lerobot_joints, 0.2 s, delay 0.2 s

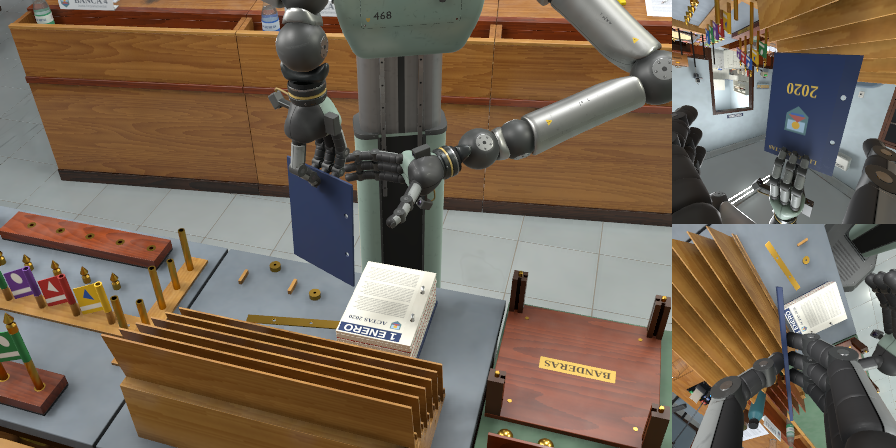R joints 128 37 -121 109 -73 26 23, 515 -199 438, 2 2 -100, -71 71 0, 0, tips 0 -7 143, 23 9 146, 0 10 146, -23 10 146. L joints 55 41 -100 119 16 -8 -38, 448 -116 345, 36 -93 -11, 93 36 -1, 126, tips 0 92 134, 23 -91 135, 0 -91 135, -23 -91 135. Torso joints 889. Base. Camera 1560 -166 1165, -78 -1 -62, 4 100 -6
{"right_j1.pos": 128.4, "right_j2.pos": 36.5, "right_j3.pos": -120.6, "right_j4.pos": 108.7, "right_j5.pos": -72.6, "right_j6.pos": 25.6, "right_j7.pos": 23.4, "right_grip.pos": 0, "right_thumb_x.pos": 0.0, "right_thumb_y.pos": -6.8, "right_thumb_z.pos": 143.0, "right_index_x.pos": 23.0, "right_index_y.pos": 9.4, "right_index_z.pos": 146.1, "right_middle_x.pos": 0.0, "right_middle_y.pos": 9.5, "right_middle_z.pos": 146.3, "right_ring_x.pos": -23.0, "right_ring_y.pos": 9.6, "right_ring_z.pos": 146.4, "left_j1.pos": 54.8, "left_j2.pos": 41.1, "left_j3.pos": -99.9, "left_j4.pos": 119.4, "left_j5.pos": 16.3, "left_j6.pos": -8.0, "left_j7.pos": -38.3, "left_grip.pos": 100, "left_thumb_x.pos": 0.0, "left_thumb_y.pos": 92.3, "left_thumb_z.pos": 134.1, "left_index_x.pos": 23.0, "left_index_y.pos": -90.8, "left_index_z.pos": 135.4, "left_middle_x.pos": 0.0, "left_middle_y.pos": -90.6, "left_middle_z.pos": 135.5, "left_ring_x.pos": -23.0, "left_ring_y.pos": -90.8, "left_ring_z.pos": 135.4, "t1.pos": 889.2, "forward.pos": 0.0, "left.pos": 0.0, "turn_left.pos": 0.0}

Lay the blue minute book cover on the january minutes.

{"right_j1.pos": 125.6, "right_j2.pos": 40.2, "right_j3.pos": -114.9, "right_j4.pos": 114.7, "right_j5.pos": -70.5, "right_j6.pos": 29.2, "right_j7.pos": 48.6, "right_grip.pos": 0, "right_thumb_x.pos": 0.0, "right_thumb_y.pos": 5.8, "right_thumb_z.pos": 136.7, "right_index_x.pos": 23.0, "right_index_y.pos": -0.3, "right_index_z.pos": 141.5, "right_middle_x.pos": 0.0, "right_middle_y.pos": 0.3, "right_middle_z.pos": 142.4, "right_ring_x.pos": -23.0, "right_ring_y.pos": 0.3, "right_ring_z.pos": 142.4, "left_j1.pos": 54.9, "left_j2.pos": 41.2, "left_j3.pos": -99.9, "left_j4.pos": 119.6, "left_j5.pos": 16.2, "left_j6.pos": -8.2, "left_j7.pos": -38.2, "left_grip.pos": 100, "left_thumb_x.pos": 0.0, "left_thumb_y.pos": 92.4, "left_thumb_z.pos": 134.1, "left_index_x.pos": 23.0, "left_index_y.pos": -90.9, "left_index_z.pos": 136.2, "left_middle_x.pos": 0.0, "left_middle_y.pos": -90.7, "left_middle_z.pos": 136.3, "left_ring_x.pos": -23.0, "left_ring_y.pos": -90.2, "left_ring_z.pos": 135.9, "t1.pos": 888.0, "forward.pos": 0.0, "left.pos": 0.1, "turn_left.pos": 0.0}
